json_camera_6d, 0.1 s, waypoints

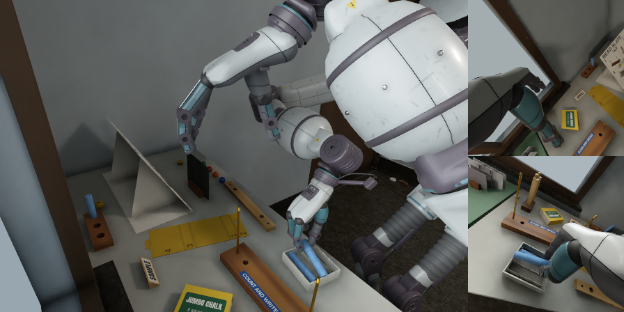R 188 230 760, 3 92 39, -89 20 -40, 6, tips 22 38 153, 24 73 154, 9 55 79. L -2 -35 475, -2 88 47, 97 -9 21, 119, tips 22 14 152, 30 -130 154, 6 -130 154. Base. Camera 1400, 2 -89 -46
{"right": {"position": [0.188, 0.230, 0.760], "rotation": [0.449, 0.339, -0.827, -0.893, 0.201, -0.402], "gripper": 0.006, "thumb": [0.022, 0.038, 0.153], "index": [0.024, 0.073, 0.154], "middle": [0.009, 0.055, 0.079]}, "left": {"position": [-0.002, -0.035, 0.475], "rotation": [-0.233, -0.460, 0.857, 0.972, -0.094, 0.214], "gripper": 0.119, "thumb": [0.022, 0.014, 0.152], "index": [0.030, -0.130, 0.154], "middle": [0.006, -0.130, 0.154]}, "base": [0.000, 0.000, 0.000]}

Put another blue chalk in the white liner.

{"right": {"position": [0.186, 0.239, 0.768], "rotation": [0.448, 0.342, -0.826, -0.894, 0.196, -0.404], "gripper": 0.000, "thumb": [0.025, 0.052, 0.149], "index": [0.026, 0.062, 0.150], "middle": [0.009, 0.055, 0.080]}, "left": {"position": [-0.002, -0.035, 0.475], "rotation": [-0.234, -0.456, 0.859, 0.972, -0.094, 0.215], "gripper": 0.119, "thumb": [0.022, 0.014, 0.152], "index": [0.030, -0.130, 0.154], "middle": [0.006, -0.130, 0.154]}, "base": [0.000, 0.000, 0.000]}
